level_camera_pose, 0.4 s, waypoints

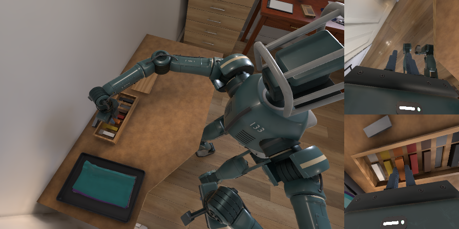R -265 759 377, 0 100 0, 32 -1 95, 17. L 139 627 -3, 0 100 0, -16 0 99, 24. Base. Camera 808, 4 88 48, 100 -5 0
R434690344500600500532499595017 L535657249500600500484500599024 B500500500

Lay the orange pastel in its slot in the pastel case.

R434692344500600500532500595015
